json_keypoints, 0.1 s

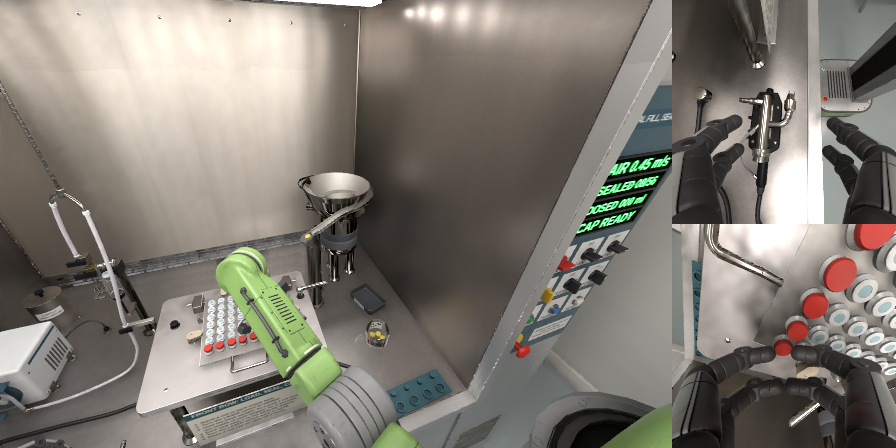R 601 -87 247, 18 -33 -93, 88 48 0, 14, tips 19 -15 130, 18 15 131, -18 8 128, -18 -8 128. L 465 412 155, -1 -50 -87, -100 1 0, 94, tips 19 55 146, 18 -55 147, -18 -55 146, -18 55 146. Base. Head -21 31. Camera 118 -30 829, 80 -31 -52, -36 -93 0
{"right": {"points": [579.3, -47.2, 358.6, 585.9, -94.9, 247.4, 615.7, -78.8, 247.4], "thumb": [18.5, -15.1, 130.4], "index": [18.4, 14.8, 131.1], "middle": [-18.4, 8.4, 128.3], "ring": [-18.4, -8.4, 128.3]}, "left": {"points": [466.0, 472.3, 259.0, 408.3, 412.5, 155.3, 522.2, 411.7, 155.0], "thumb": [18.7, 55.1, 146.2], "index": [18.4, -54.8, 146.7], "middle": [-18.4, -55.5, 146.3], "ring": [-18.4, 55.0, 146.3]}, "base": [0.0, 0.0, 0.000], "head": [-0.367, 0.540]}

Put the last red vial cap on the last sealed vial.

{"right": {"points": [579.0, -47.0, 356.5, 586.3, -94.4, 245.3, 614.6, -79.1, 245.3], "middle": [-18.4, 8.8, 128.3], "ring": [-18.4, -8.8, 128.4]}, "left": {"points": [466.0, 472.3, 259.0, 408.1, 412.5, 155.3, 522.3, 411.7, 154.9], "thumb": [18.8, 55.2, 146.2], "index": [18.4, -54.7, 146.8], "middle": [-18.4, -56.1, 146.6], "ring": [-18.4, 55.4, 146.2]}, "base": [-0.1, 0.0, 0.000], "head": [-0.365, 0.541]}
